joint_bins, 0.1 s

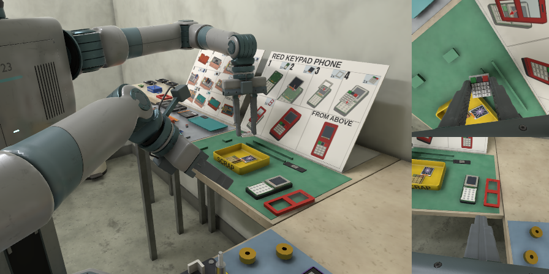R joints 82 32 -89 130 -134 63 -123, 557 38 88, 46 54 -71, 76 -65 0, 0. L joints 96 76 -98 118 92 -78 160, 506 413 52, 9 -13 -99, 88 47 2, 37. Torso joints 625. Base. Camera 740 -508 422, -35 86 -38, 93 36 -4

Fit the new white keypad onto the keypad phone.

128 128 128 128 128 128 128 0 127 116 129 126 128 126 118 64 128 128 128 128
